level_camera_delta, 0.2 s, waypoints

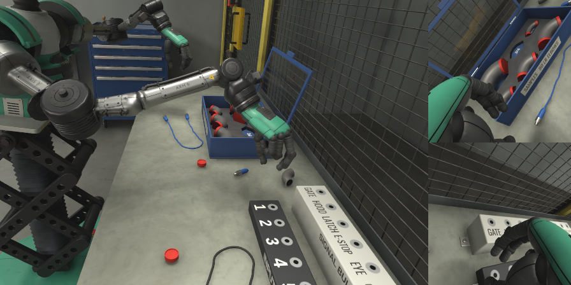R 154 345 607, 9 99 -6, 83 -11 -55, 27, tips 15 25 124, 24 68 125, 6 68 125, -10 40 66, -21 39 60. L -127 265 1159, 0 100 0, -94 0 33, 32, tips 15 -23 125, 24 -71 125, 6 -70 125, -10 -40 66, -22 -39 60. Base. Camera 462, 2 45 89, 100 -5 0

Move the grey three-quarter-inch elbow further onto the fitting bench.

R500500500500500500501t500500500i500500500m500501500r500500500l500500500 L500500500500500500501t500500500i500500500r500500500l500500500 B497488521
